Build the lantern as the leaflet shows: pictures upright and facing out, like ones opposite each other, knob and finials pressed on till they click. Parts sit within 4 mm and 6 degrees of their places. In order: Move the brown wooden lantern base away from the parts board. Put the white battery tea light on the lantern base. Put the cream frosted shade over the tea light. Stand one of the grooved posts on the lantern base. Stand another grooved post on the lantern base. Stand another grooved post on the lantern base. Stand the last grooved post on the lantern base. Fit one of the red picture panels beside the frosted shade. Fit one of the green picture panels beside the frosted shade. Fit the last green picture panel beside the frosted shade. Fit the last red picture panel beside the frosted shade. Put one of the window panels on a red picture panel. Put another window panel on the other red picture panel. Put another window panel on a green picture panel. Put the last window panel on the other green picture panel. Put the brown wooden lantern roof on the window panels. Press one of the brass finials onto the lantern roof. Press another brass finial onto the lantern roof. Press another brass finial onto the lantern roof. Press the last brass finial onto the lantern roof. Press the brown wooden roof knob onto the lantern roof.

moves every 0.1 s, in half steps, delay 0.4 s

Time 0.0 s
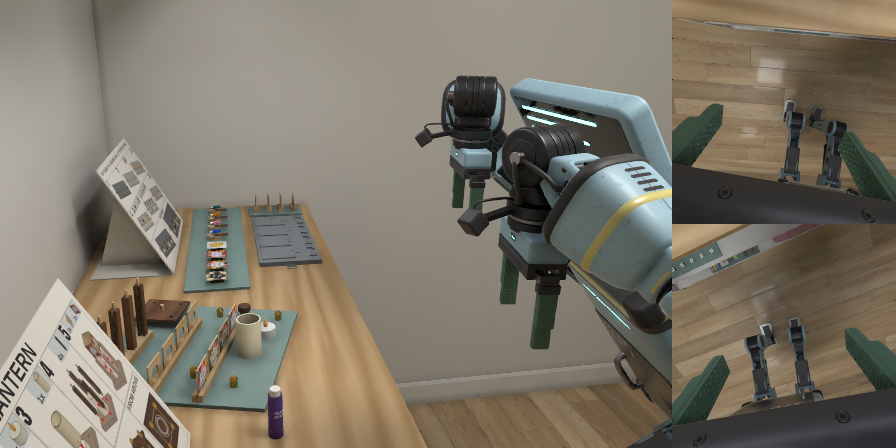C518 R560583514500600500497500600110e581561581 L560591422501600500496500600110e600572367

hold
R500496500 L500496500
R500488500e491502497 L500488500e501490502
R503478500e487500495 L503478500e503480500
R502470499e489488495 L503470500e506470501
R500462500e497474495 L500462500e506462501
R502454499e504462495 L500454500e505456504
R500446500501500502500e508454494 L500446500e505454507
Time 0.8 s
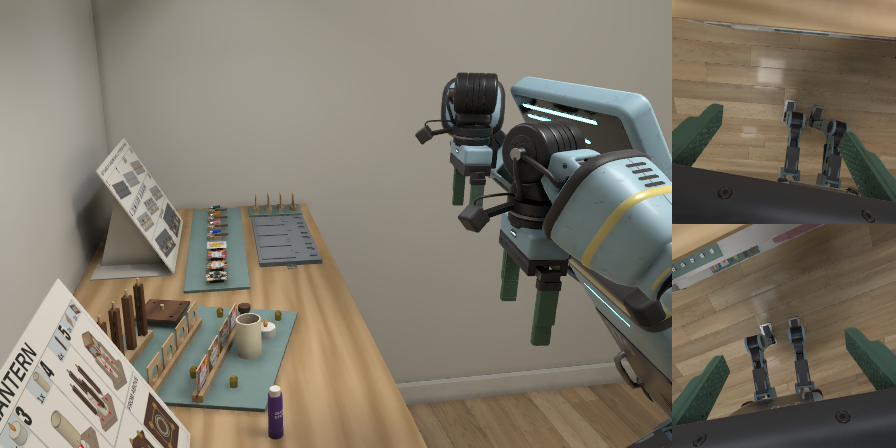C518 R561580514500600500497500600110e579560580 L561588422501600500496500600110e601569367

R500450500e509454496 L500448500e505454507
R500456500e509458499 L500456500500500503500e505456504
R500460500e507460500 L500460500e506460501
R500458500e507458500 L500458500e505458504
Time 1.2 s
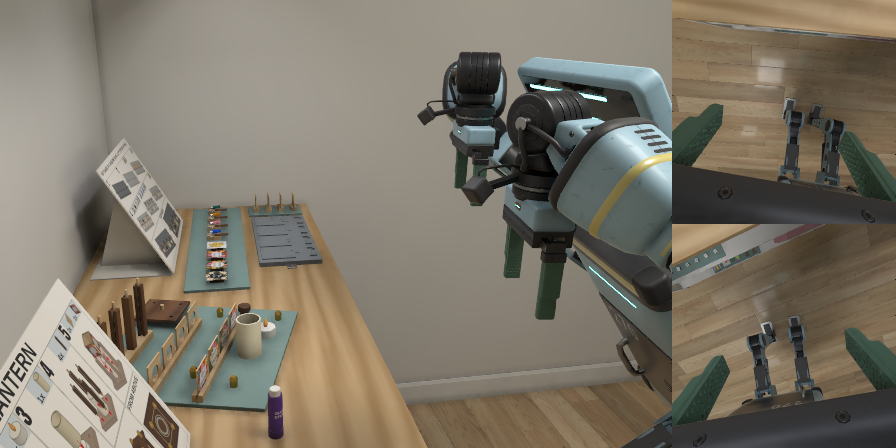C518 R561570514500600500497500600110e580553578 L561578422501600500496500600110e602560368

R500456500e507458500 L500456500e505456504
R500456500498500501500e507458500 L502456499e505456504
R502458499e507458500 L502458499e507458503
R502460499e507460500 L500462500e504460502
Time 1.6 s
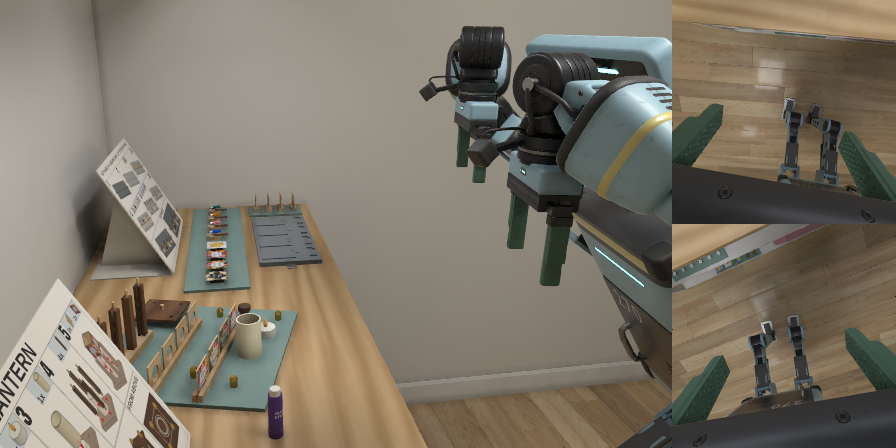C518 R561561514500600500497500600110e581545578 L561570422500600500496500600110e603553369

R500458500e508458497 L501458502e504458502
R500456500e508456497 L501454502e505456504
R503456500e508456497 L500454500e507456503
R503458500501500502500e509456499 L502456499e507456503
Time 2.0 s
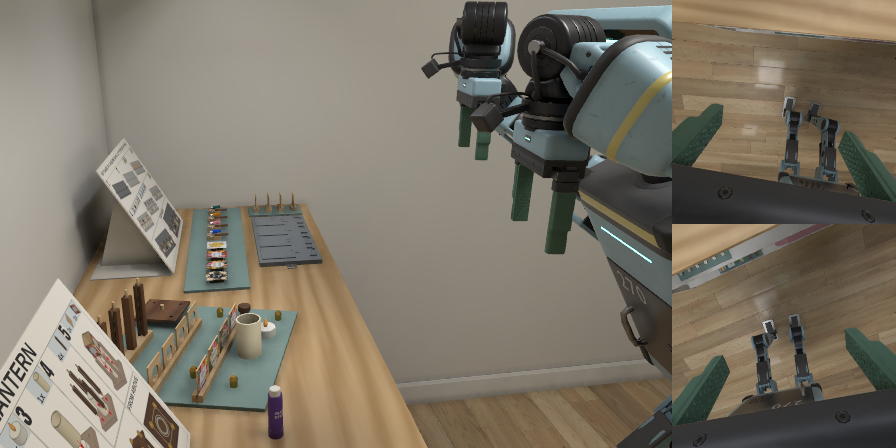C518 R561552514499600500497500600110e583536578 L561560422500600500496500600110e604543369

R500454500e510454498 L502456499e507456503
R500454500e512454496 L500454500e508454504
R500456500e512458496 L500456500e508456504
R500458500e512460496 L500458500e508460504
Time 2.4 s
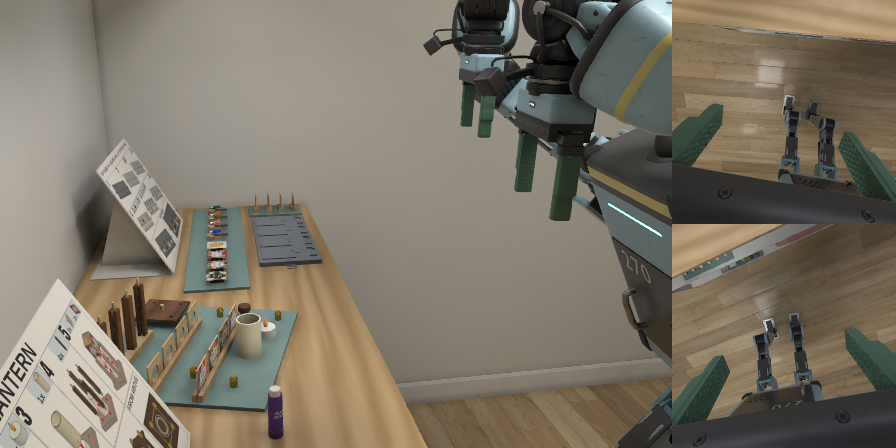C518 R561542514499600500497500600110e584526577 L561550422500600500496500600110e605534370

R500460500e515458497 L500460500e509460506
R500464500e514462495 L500464500e509462506
R497470500e517464496 L498470501e510464508
R496480498499500498500e517468496 L496480501e512468506
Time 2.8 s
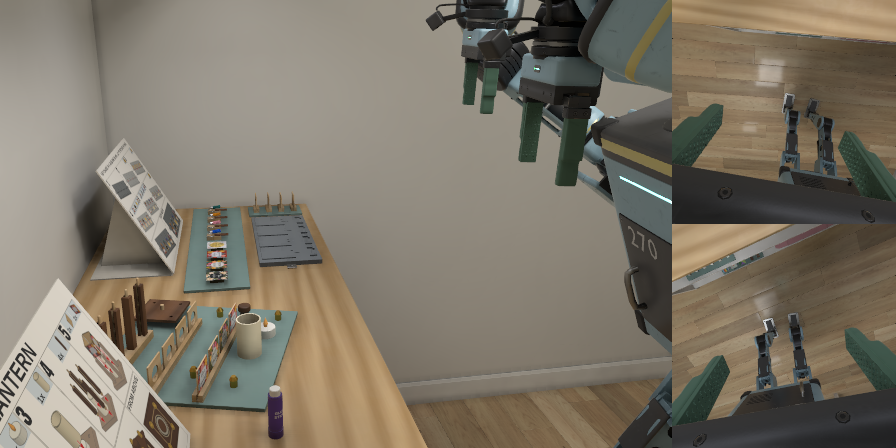C518 R562532514498600500497500600110e587517576 L561540422500600500496500600110e606524371

R494494499500500497500e509484496 L494494499e508482504
R493500500e503496498 L494500499500500497500e501494504
R496506501500500497500
hold
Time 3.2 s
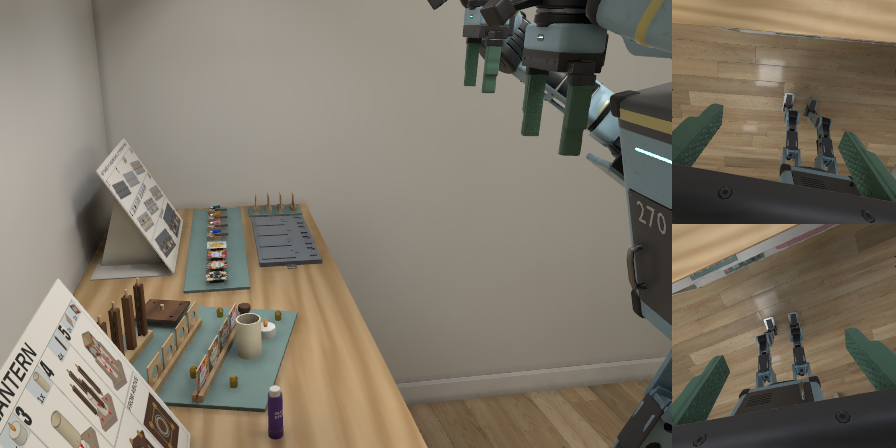C518 R561525514499600500497500600110e590508575 L561533423500600500496500600110e609515373

hold
R503494500500500503500
B501500499
L500498500 B505500492
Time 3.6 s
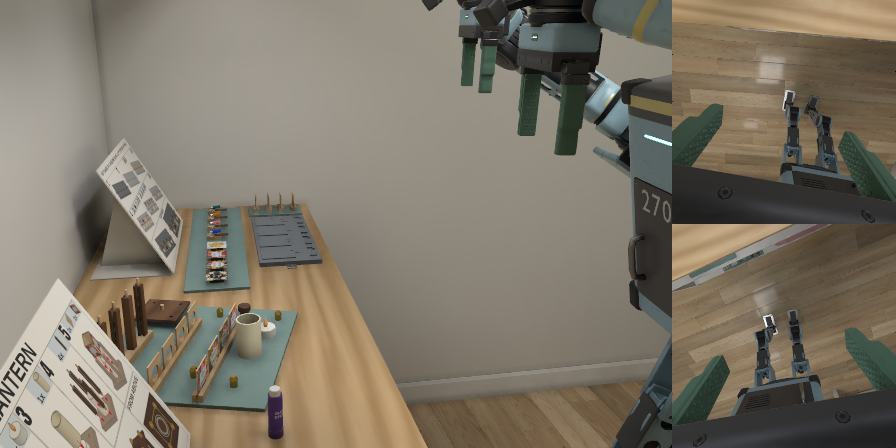C518 R560526514501600500497500600110e591506574 L560534422502600500496500600110e609513374

B515501480
B526502466
B536502452
B543502441
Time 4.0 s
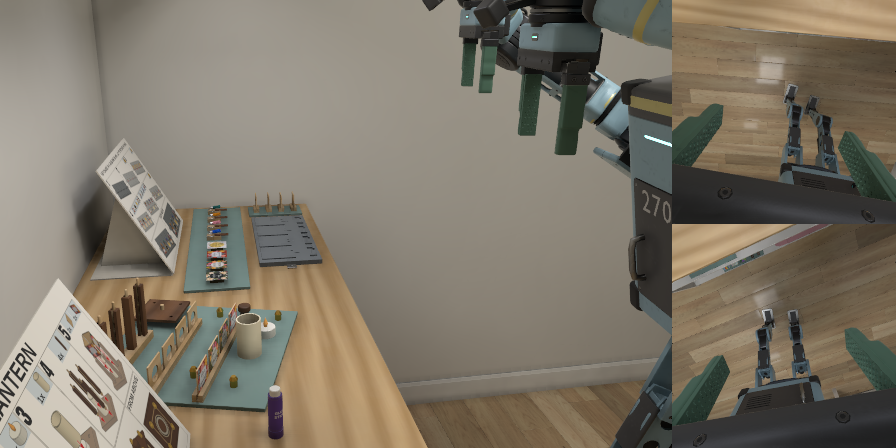C518 R560525514500600500497500600110e591506575 L560533423501600500497500600110e609513374

B549501434
B552501430
B553501428
B552501429
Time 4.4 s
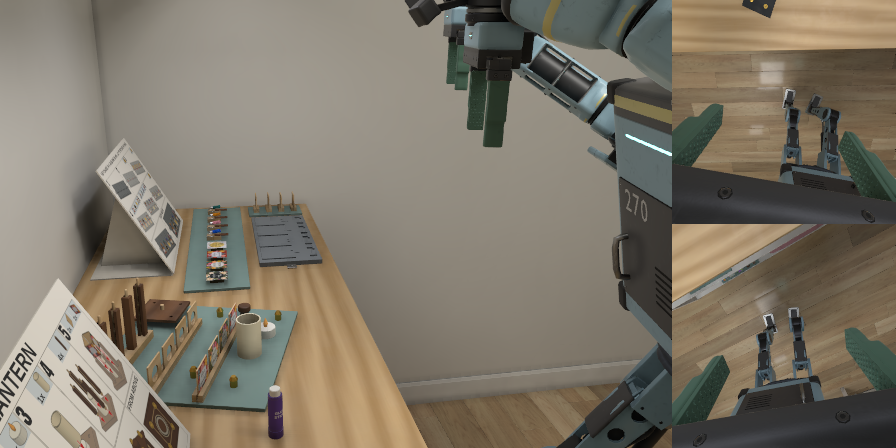C518 R552525525500600500509500600110e589506581 L541533434501600500508500600110e588513379

B549501434
B543502442
B535502451
B526501463
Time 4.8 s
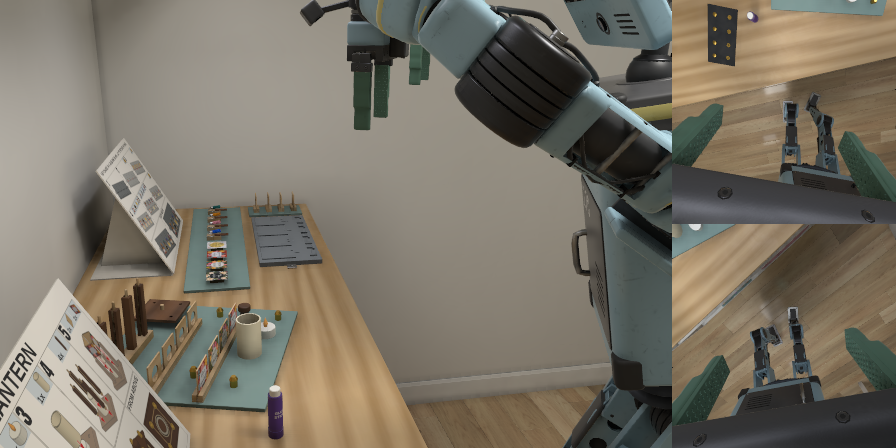C518 R539525549500600500530500595110e588506594 L509533462501600500530500596110e545513397

B516501478
B506500492
hold
hold
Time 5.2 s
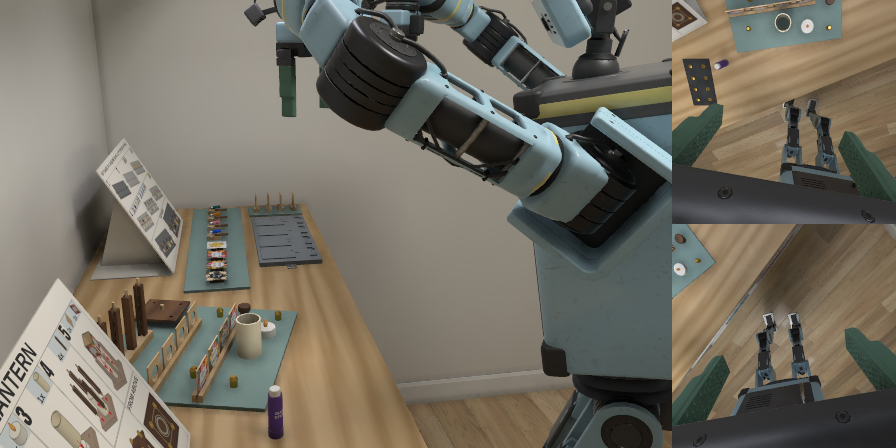C518 R532525569500600500546500589110e589506606 L488534489502600499545500589110e511513420

hold
hold
L496502498
L501498477506492501500e510498466
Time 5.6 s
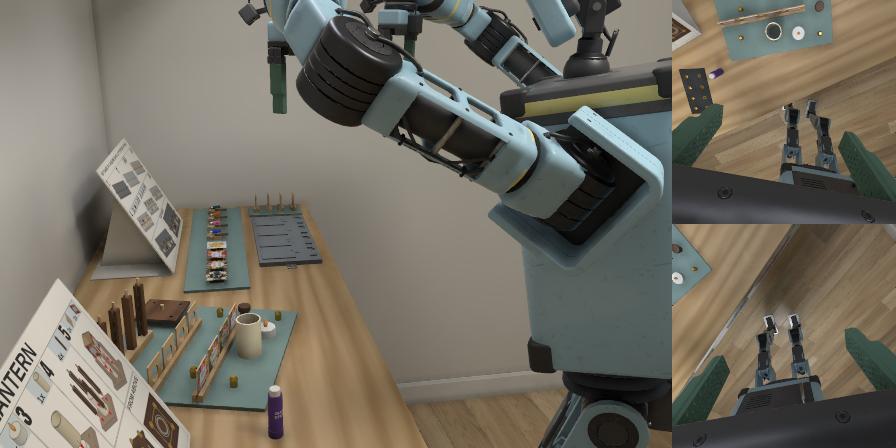C518 R533525571500600500548500588110e590506608 L487533492501600500547500588110e504513426

L503498452508484501500e521494439
L502506426511474502500e530500413
L500520412512468499500e531520401
L499524411512464499500e531536408
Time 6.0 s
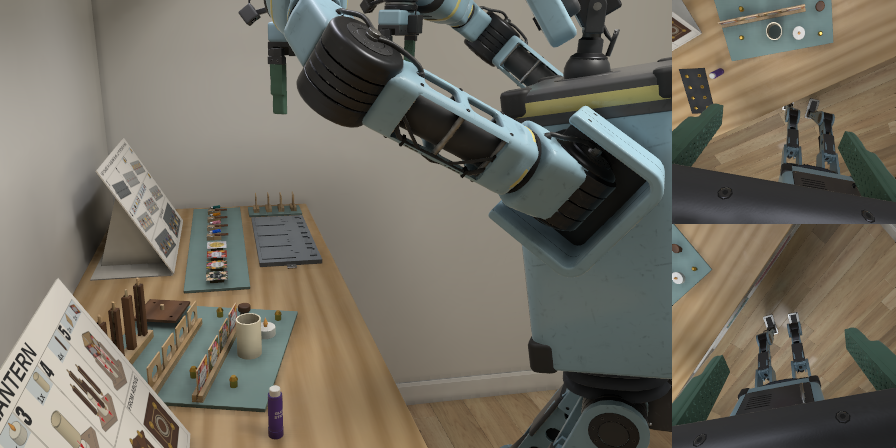C518 R532525572500600500548500588110e590506608 L486533492501600500547500588110e504513426

L500524412510462500500e531544415
L500522417510462500500e534544423
L501520421512464499500
L501518424512464499500
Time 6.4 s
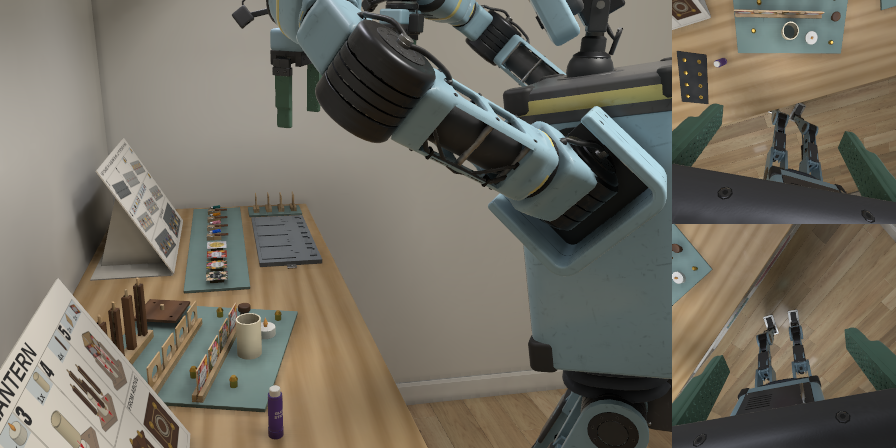C518 R533525571500600500548500588110e590506608 L487536475499600508527492596110e510514408

L499520425512464499500
L498520428512464499500
L500518430509464499500
L498518431510464500500
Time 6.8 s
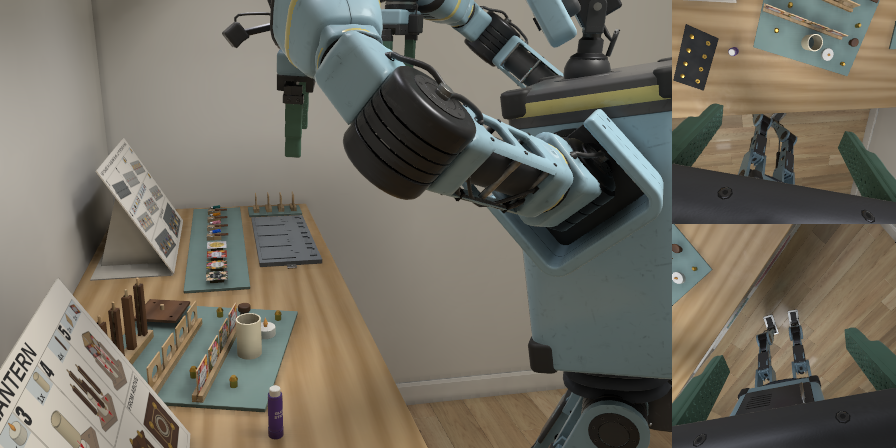C518 R533525571500600500548500588110e590506609 L486540458496599516499484599110e517524391

L498518431512464499500
L499518432512464499500
L499518432510464500500
L496516432511464502500
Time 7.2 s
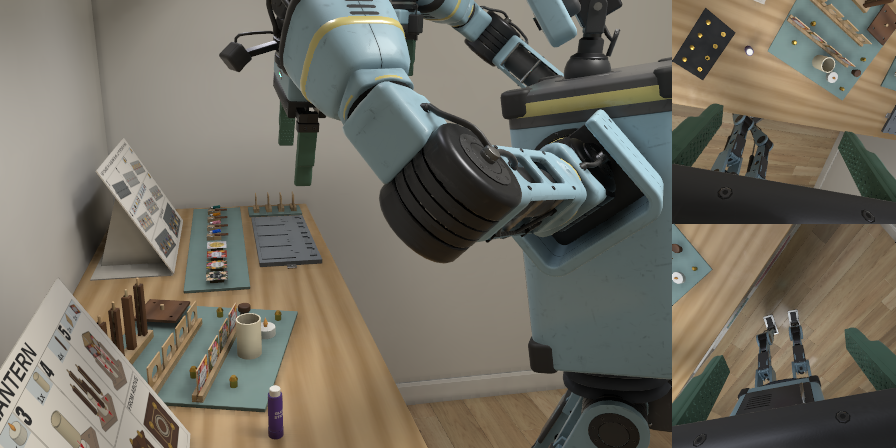C518 R533525571500600500548500588110e590506608 L486545442491597522472476593110e526536379

L496516432511464502500
L496518432509464503500
L498518431509464503500e548538478
Re502496499 L498518431511464505500e556528478
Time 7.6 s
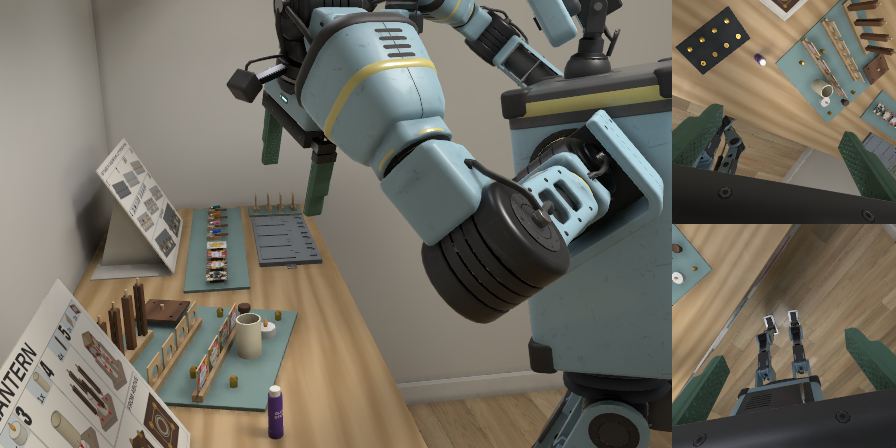C518 R533525571500600500548500588110e590506608 L486548426483595527448468579110e535547371

L497518429509464506500e560520480
L497520426506464505500e559516483
L496514427507464507500e568508482
L496520425507462507500e572504484
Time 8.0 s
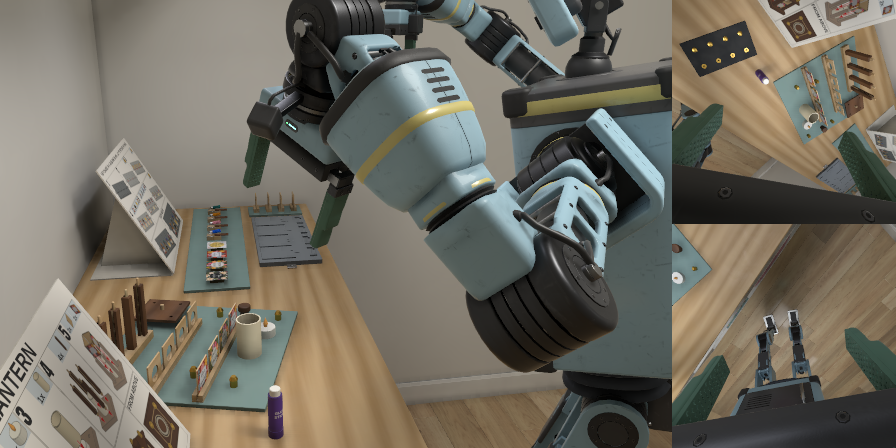C518 R533524571500600500548500588110e590506608 L485552411473592529430461559110e544556367

L497518422506462508500e565508489
L499518418503464505500
L498520416501464502500
L499524411497462500500
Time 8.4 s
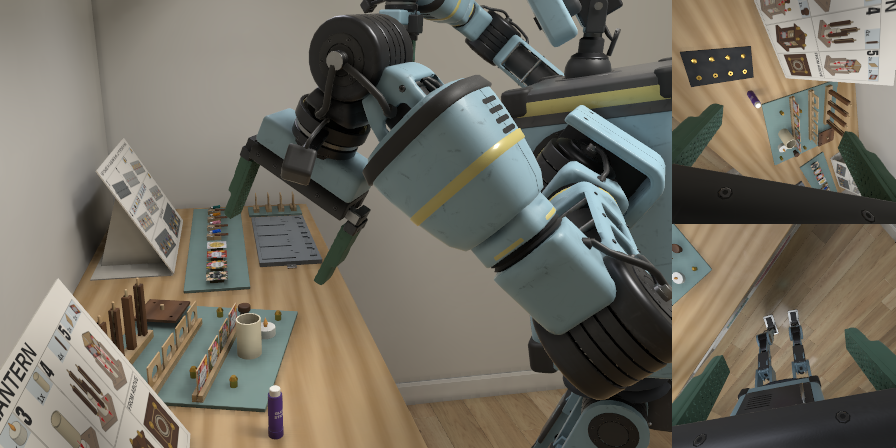C518 R532525572500600500548500588110e590506608 L484556395461589525418454536110e558559363

L501526407496462498500e522508500
L502526401495462493500
L501528404494466492500
L502526423496474491500
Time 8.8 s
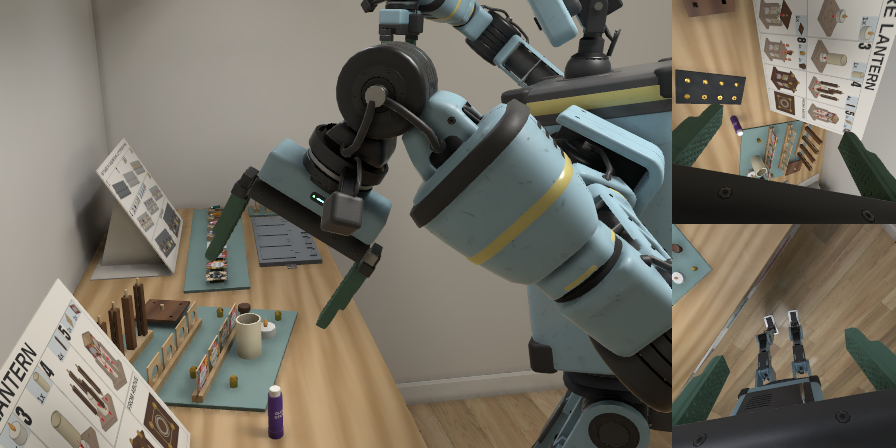C518 R533525571500600500548500588110e590506608 L484560377453587515413451511110e569561361

L503524444496482491500
L501514473497490495500
hold
L500500500
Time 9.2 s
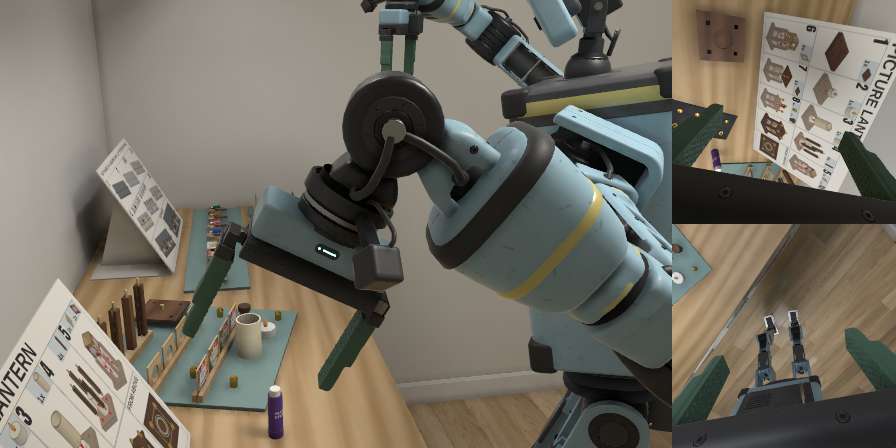C518 R533525571500600500548500588110e590506608 L485567354456590499411456487110e574560361

hold
hold
hold
L504544502503500483500
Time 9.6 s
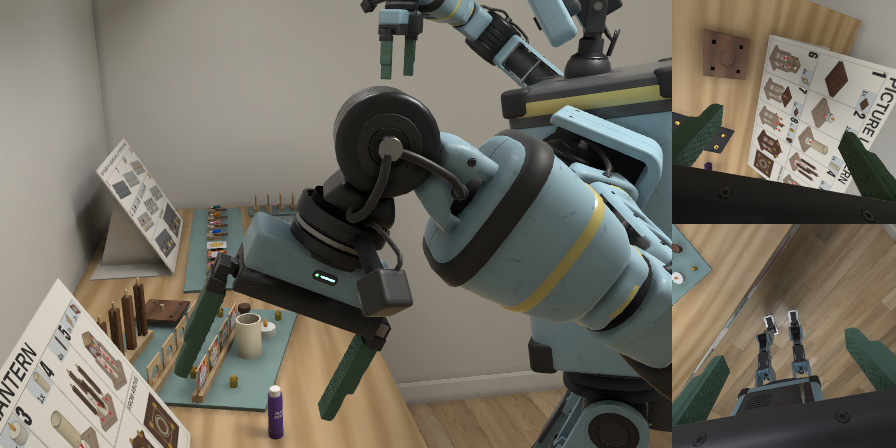C518 R533525572500600500548500588110e590506608 L485569351458591495411458484110e574559361

L508588504504500468500e486496500
L508604504505500462500e481496501
L509600503505500462500e474492501
L511598502503502462500e465492502
L509598503502502464500
L505598504502500479500
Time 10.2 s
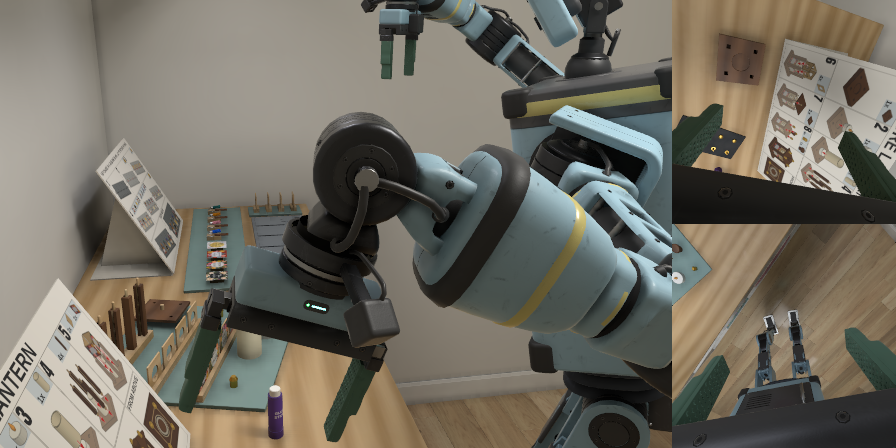C518 R533525572500600500548500588110e590506608 L486578351469595497406469483110e572559361

L501600502
L500600500
L500598500e494514502
L498598501e488518504
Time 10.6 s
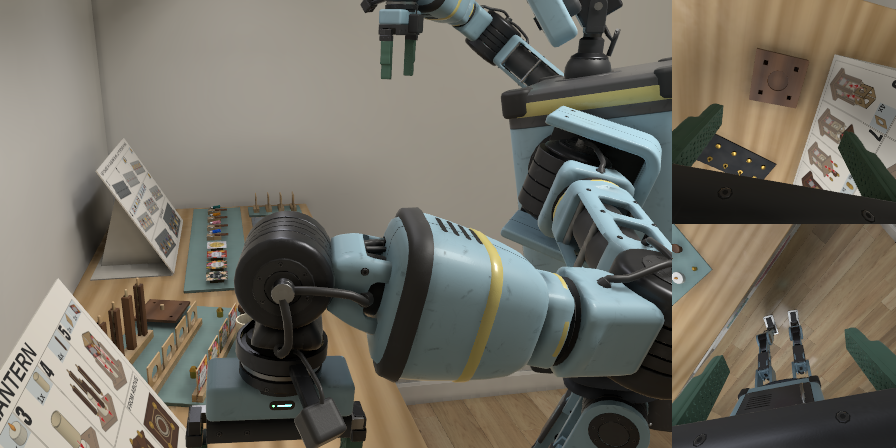C518 R533525571500600500548500588110e590506608 L488603352499600500401499483110e565557361

L498592501e488514504
L498566501
L500536500
L501516502500500500500
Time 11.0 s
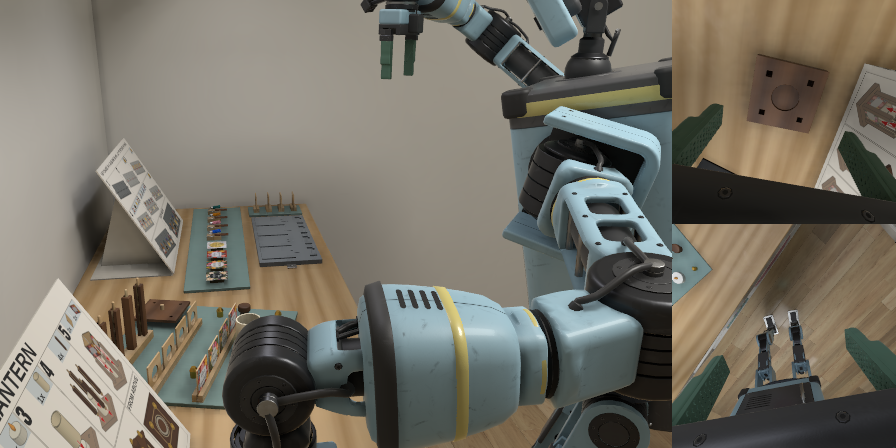C518 R533525571500600500548500588110e590506608 L488622352500600500401500483110e564559361

L500504500
L500500500
hold
hold
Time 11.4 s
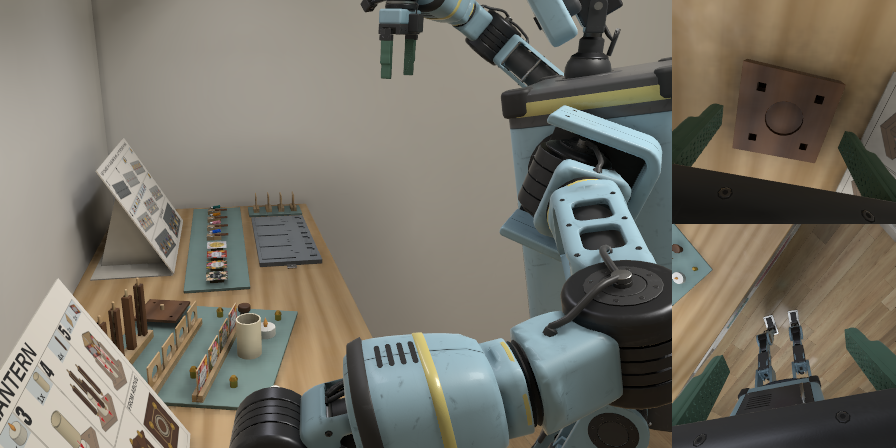C518 R533525571500600500548500588110e590506608 L488637352500600500401500483110e561560362

hold
hold
L502500499
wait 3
L498510501
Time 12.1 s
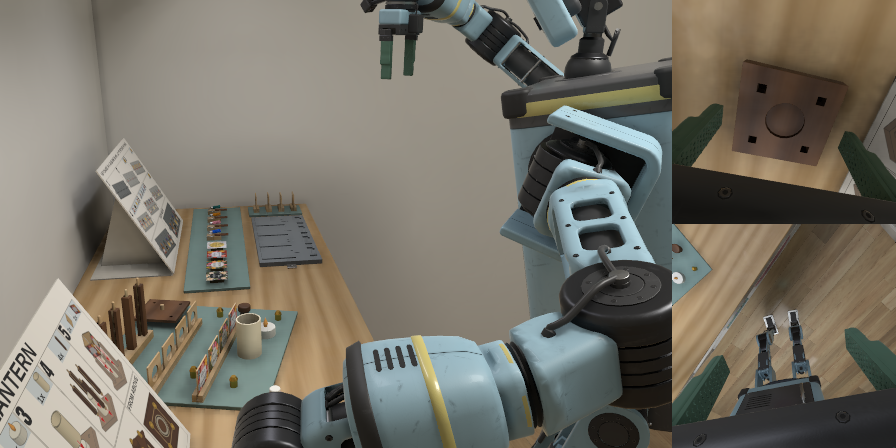C518 R533525571500600500548500588110e590506608 L488638352500600500401500483110e561560362

L497520502
L497524500
L499524498
L498516501
L500508503
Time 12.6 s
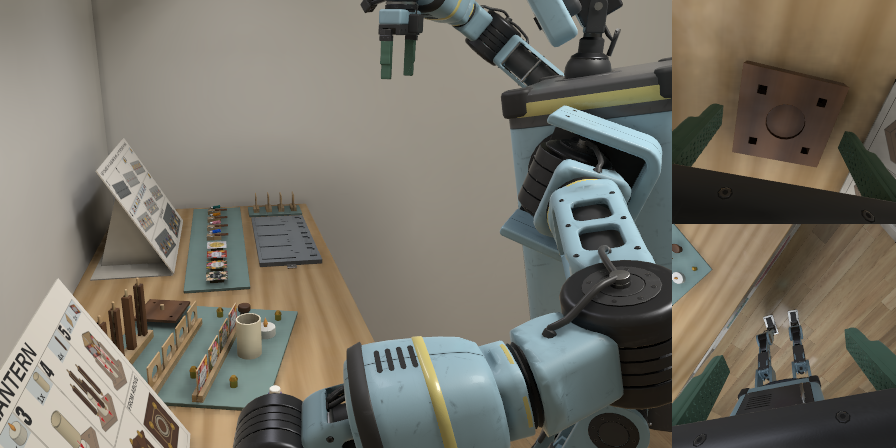C518 R533525571500600500548500588110e590506608 L488639352500600500401500483110e561560362

hold
L500502500
L500500500500500500460
L500500500500500500460
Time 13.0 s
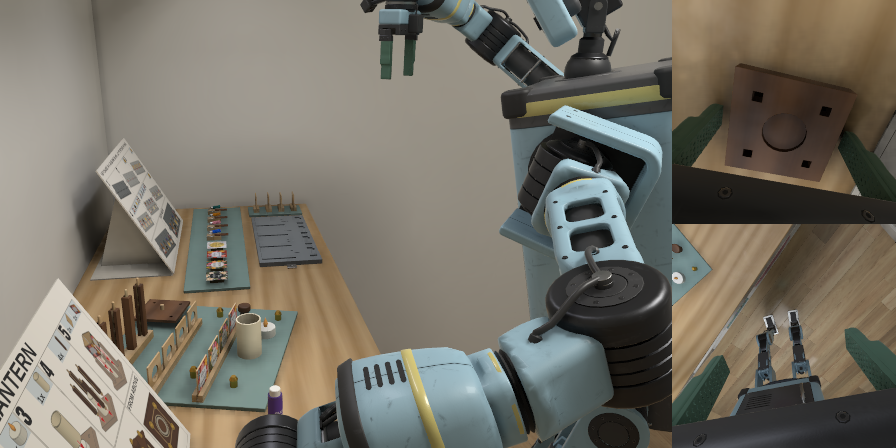C518 R533525571500600500548500588110e590506608 L488644352500600500401500483110e559561363

L500500500500500500460
L500502500500500500490
L500502500500500500490
L500502500500500500490
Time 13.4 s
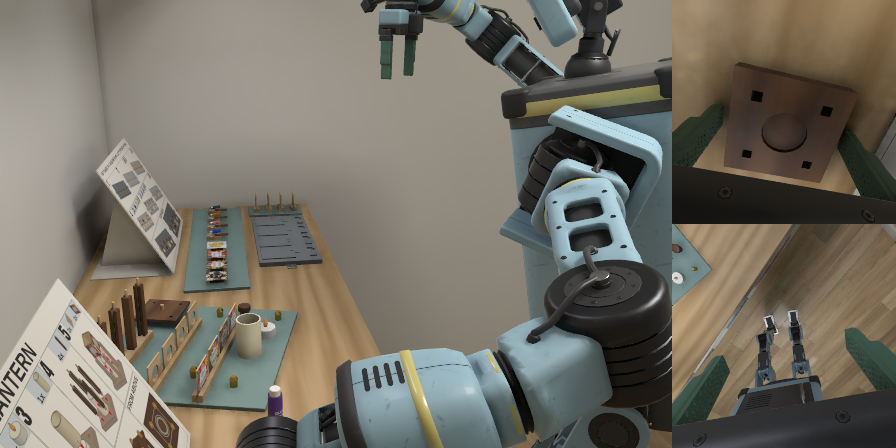C518 R533525571500600500548500588110e590506608 L488644352500600500401500483096e559561363

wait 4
L502482499
L502458499
L500426500e524498496
L502400499e524496496
L502390499e517492496
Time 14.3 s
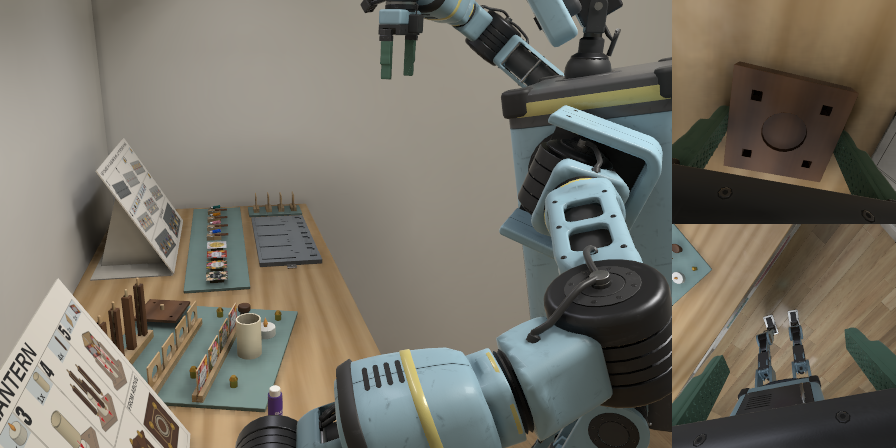C518 R533525572500600500548500588110e590506608 L488644352500600500401500483095e559561363

L502390499
L500390500
L500388500
L500388500
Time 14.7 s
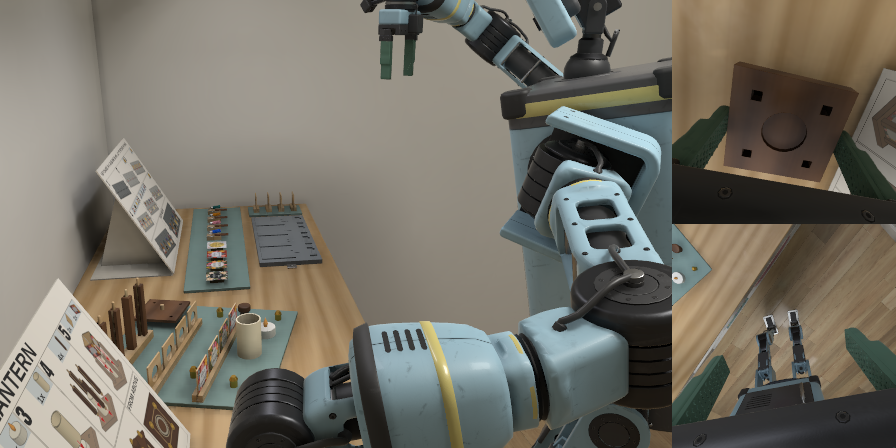C518 R533525571500600500548500588110e590506608 L488629352500600500401500483095e564560362

L502394499498500501500
L499414498498500511500e508474497
L494434499499500523500e528478495
L493442497498500528500
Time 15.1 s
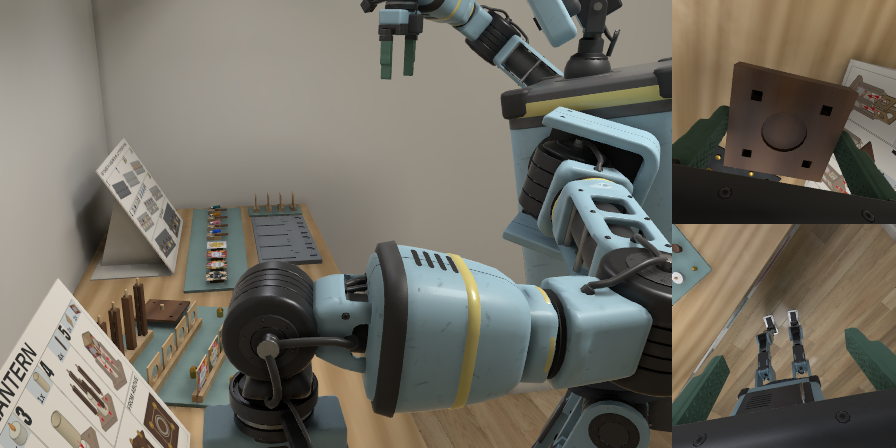C518 R533525571500600500548500588110e590506608 L488605352500600500401500483095e565556361

L493444500498500528500
L493444500498500528500
L492444499496500529500
L493442497495500528500
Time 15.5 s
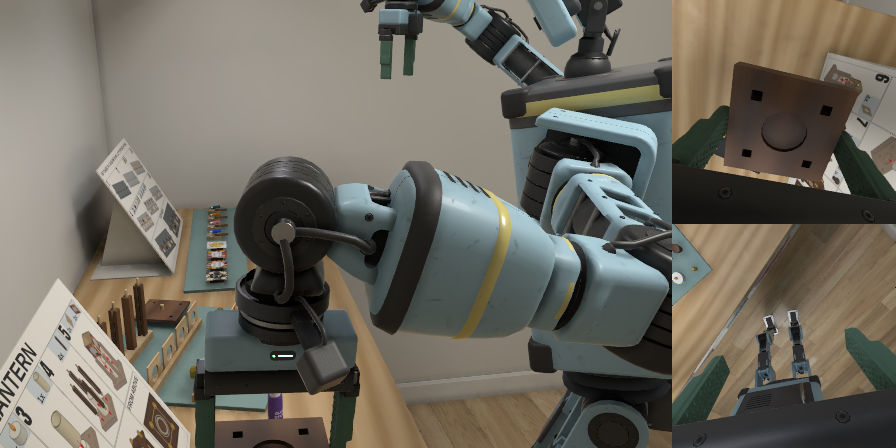C518 R533525571500600500548500588110e590506608 L487584352488599499402488483095e569551360

L494446499497500527500
L497466500499500516500
hold
hold
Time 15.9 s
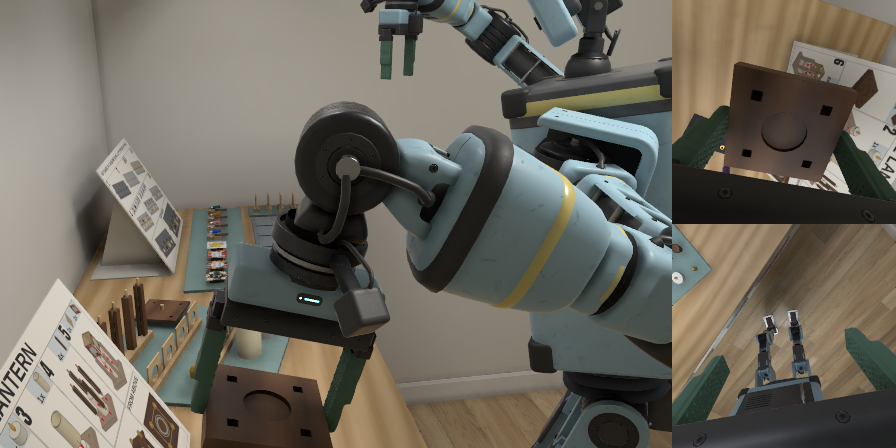C518 R533525571500600500548500588110e590506608 L486573352470595497406470484095e573553360

L498502501500500500500
hold
B503498492
B509496477
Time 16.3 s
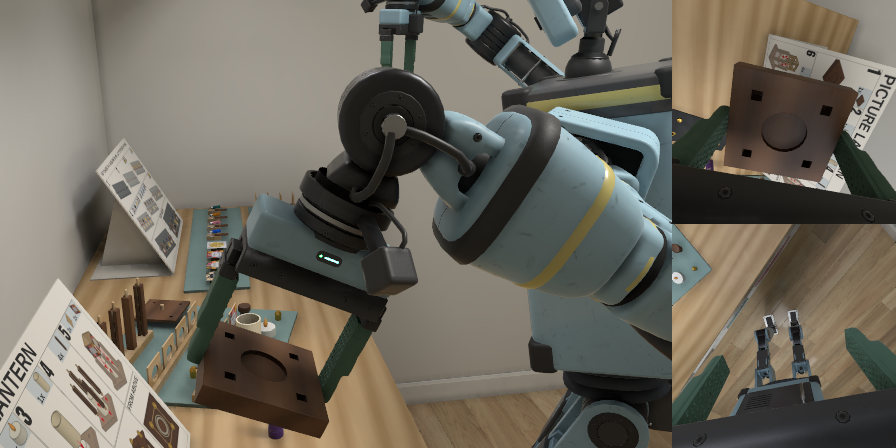C518 R533525571500600500548500588110e590506608 L485565351458591495411458484095e576553360

L498498504 B516493461
B523491448
B527489439
B529487433
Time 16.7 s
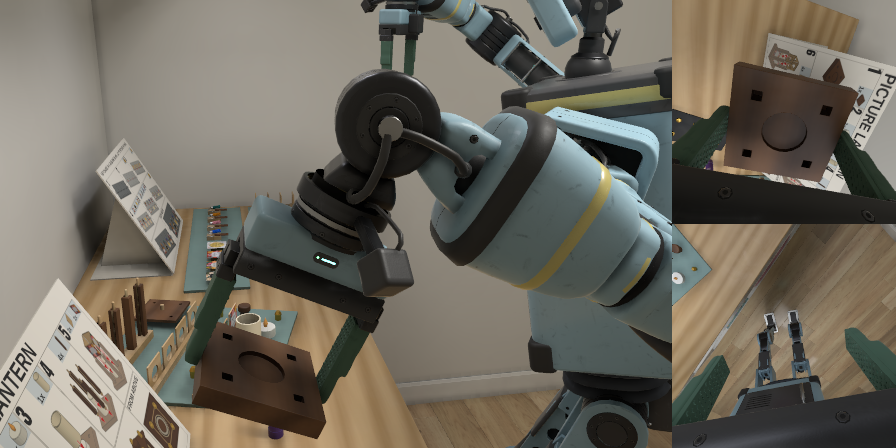C518 R534525573500600500549500587110e592506610 L483566354458591496410458486095e571554363

B530486431
B529487432
B526489439
B521491449
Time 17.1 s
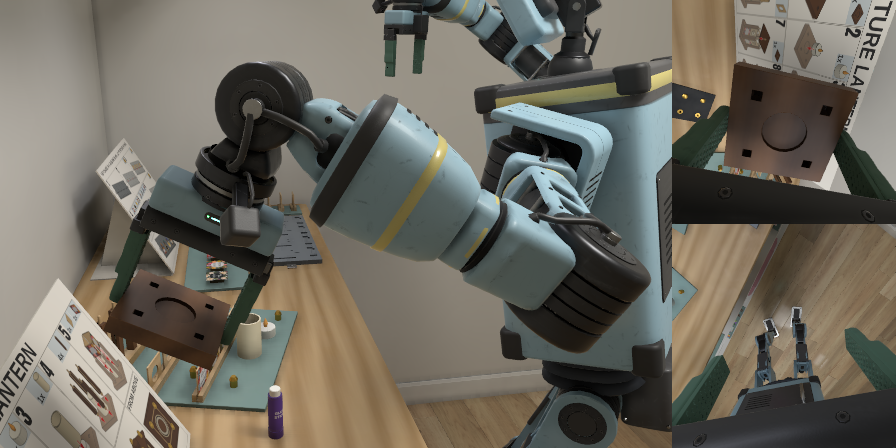C518 R539525591500600500561500579110e602506618 L458566381458591502409458498095e549553375

B516493462
B510496477
hold
hold
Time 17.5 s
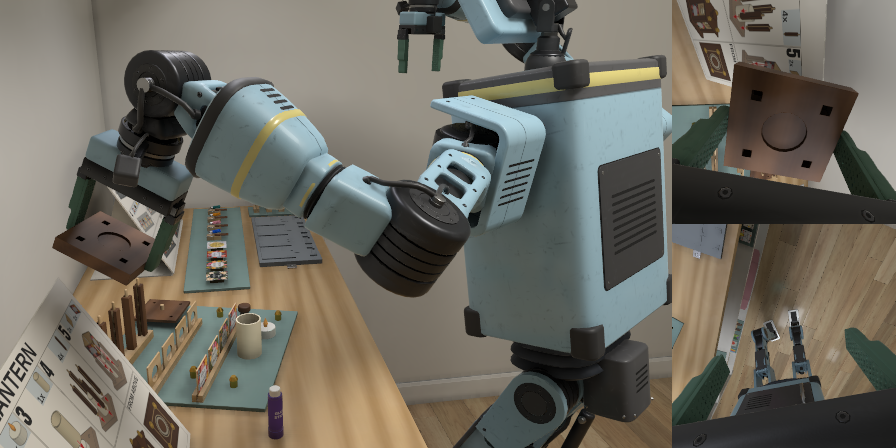C518 R553525618500600500577500564110e622506631 L427566430460591511411458519095e513553407

hold
hold
hold
L512500524499504498500
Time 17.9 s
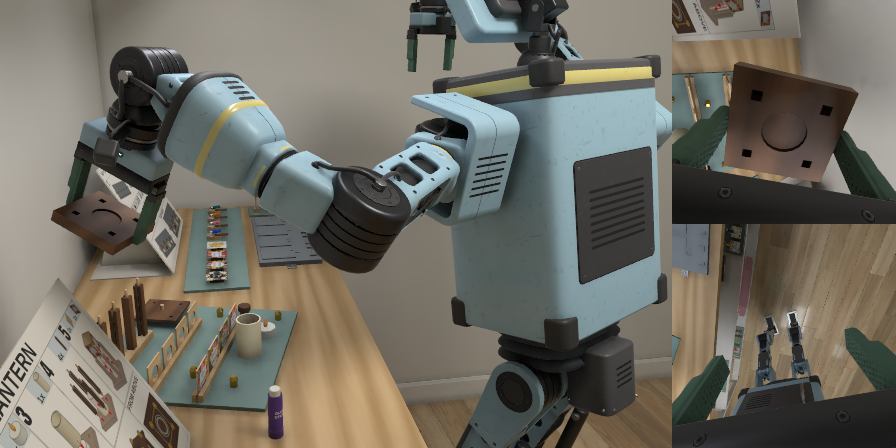C518 R558525624500600500580500559110e626506632 L421565445460591513412458524095e507553413

L526504545499510496500
L539518566498518494500
L547530582497524492500
L551536591496526491500e493506505
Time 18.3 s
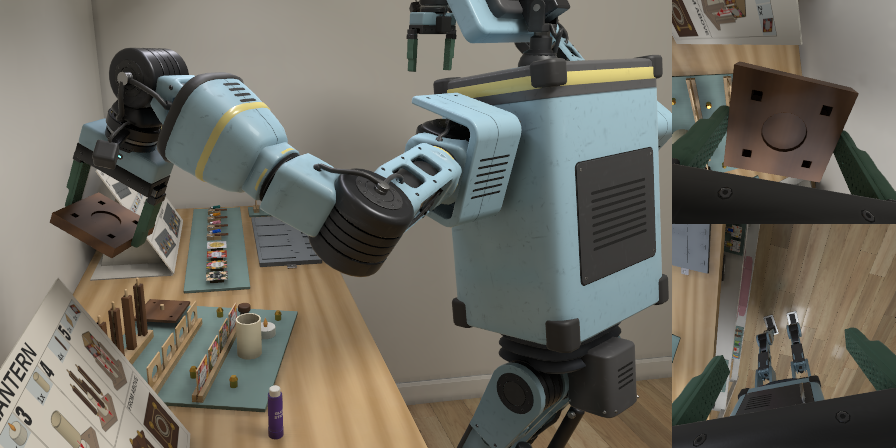C518 R557525623500600500580500560110e625506632 L422566444460591513412458524095e508553413

L551536594496530491500e487506506
L550536592496532491500e481502508
L553536590494532492500e478498510
L553538590494532492500e473496514
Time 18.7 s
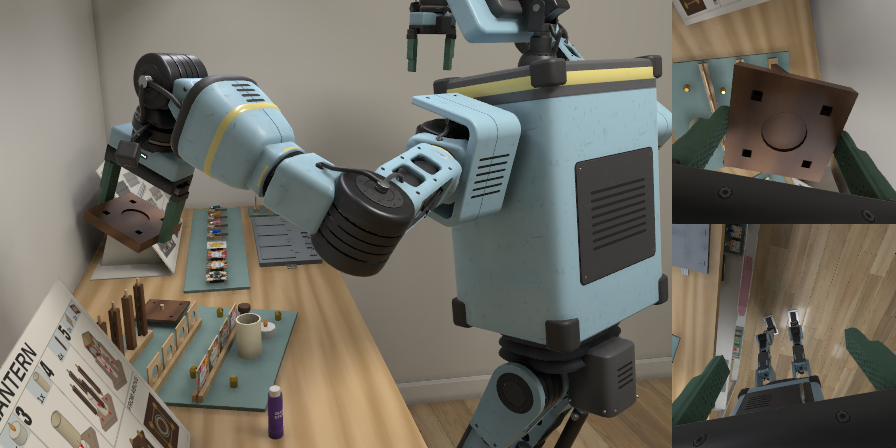C518 R558525623500600500580500560110e625506632 L429569457466593516414462535095e508553413

L551538591495534493500e468494520
L551536591495536493500e461492525
L552538588493536493500e453490530
L549534588494536495500e448488537
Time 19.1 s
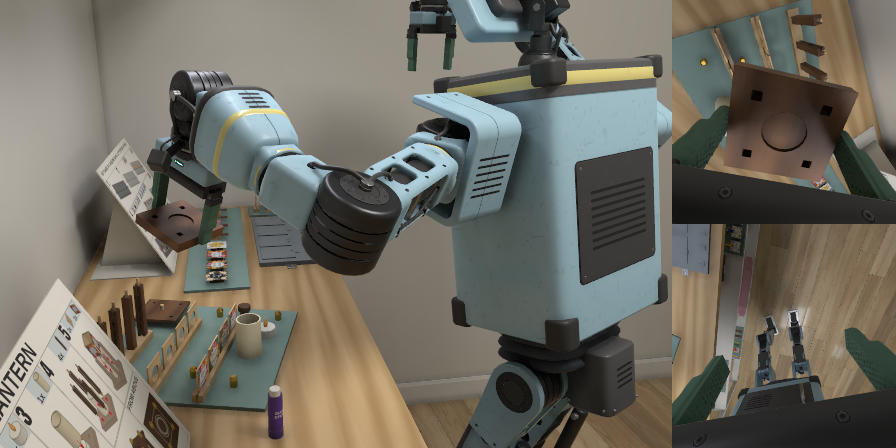C518 R558525623500600500580500560110e625505632 L441578477476595519422469555095e504554415

L550536589492536496500e442488546
L552538588492534496500e438490555
L552536588492534496500
L549534588492534496500
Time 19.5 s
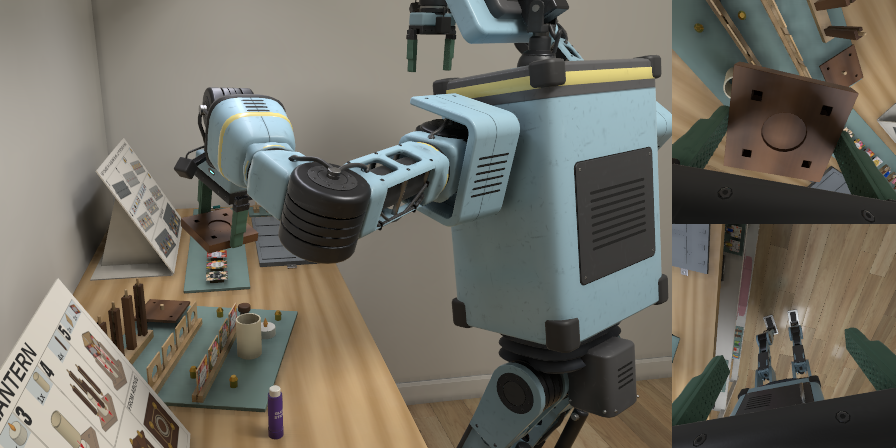C518 R558525623500600500580500560110e625505632 L454587499487597519441477577095e492551422

L548536586491534497500
L549536588492534499500
L549536588492532499500
L549536588492530499500
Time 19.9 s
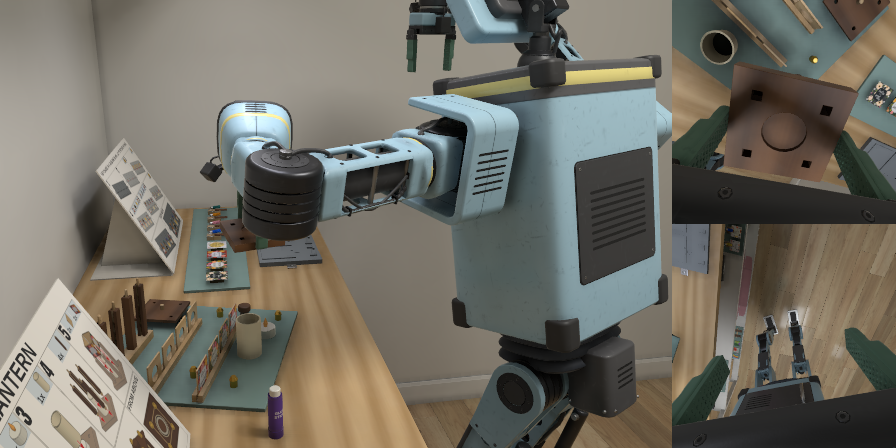C518 R557525623500600500580500560110e625506632 L463595516495599516460483590095e482550432

L548536586492528499500e459502616
L547536584493526500500e469502617
L543534580493524500500e480506614
L535532564493518500500
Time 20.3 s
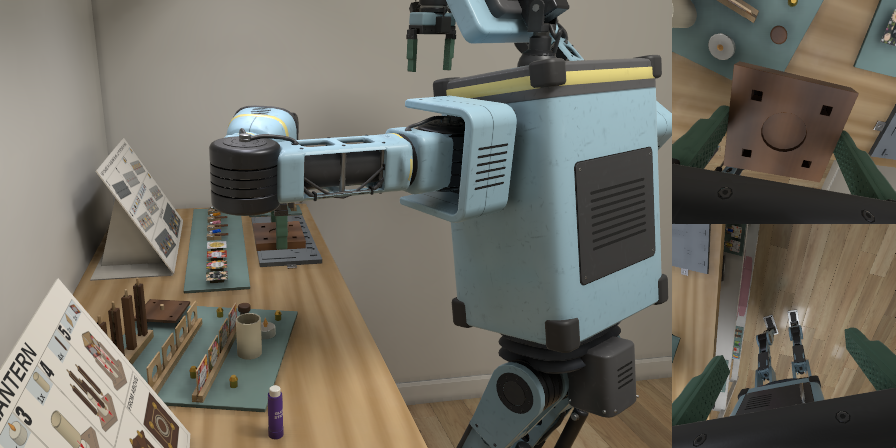C518 R557525623500600500580500560110e625506632 L476604538500600509486492599095e465550459

L523526543496510501500
L512514521
L503504505
hold
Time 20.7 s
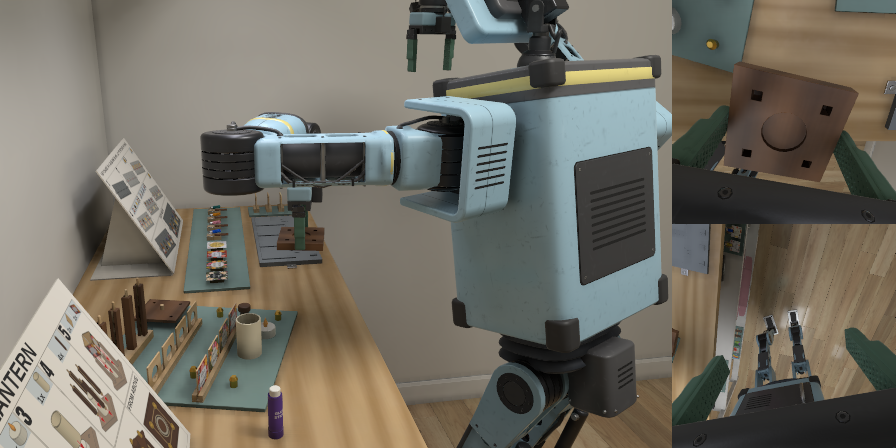C518 R557525623500600500580500560110e625506632 L485611554502600503504497600095e461550478

hold
L500500500500502500500
hold
L500506500
